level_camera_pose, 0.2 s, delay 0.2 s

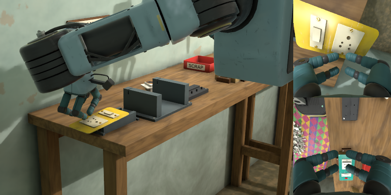R 265 291 1483, 0 100 0, -79 0 62, 14, tips 19 -15 109, 19 15 109, -19 15 109, -19 -15 110. L -170 406 1082, -6 99 11, -39 8 -92, 12, tips 19 14 109, 19 -14 109, -19 -14 109, -19 14 109. Base. Camera 434, 0 31 95, 100 0 0
R566573621500600500421500562014t500500500i500500500m500500500r500500500 L457601521494599511461508408012t500500500i500500500m500500500r500500500 B500500500

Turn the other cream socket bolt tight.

R566573621500600500421500562013 L457602520493599509469507405012
